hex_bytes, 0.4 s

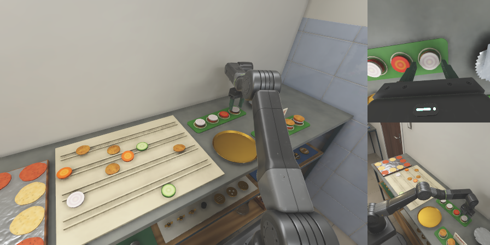R 325 559 917, 0 100 0, 87 0 49, 65. Base. Camera 601, 2 60 80, 100 -3 0

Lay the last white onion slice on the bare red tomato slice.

74F4E969680E82E80169C800800800
